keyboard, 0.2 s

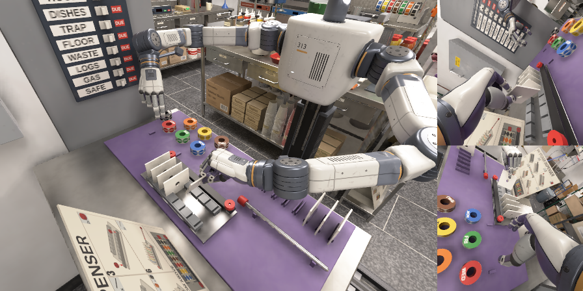R -194 403 666, 0 100 0, 21 0 -98, 72, tips 15 3 124, 23 90 125, 7 90 126, -10 40 66, -21 39 60. L -21 429 373, -64 77 5, 62 54 -57, 0, tips 15 -40 124, 17 -54 125, 7 -44 64, -10 -41 57, -21 -41 52. Base. Camera 568, 2 65 76, 100 -4 0

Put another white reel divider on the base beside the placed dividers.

R> x1 L> a24 f15 w1 i2 j2
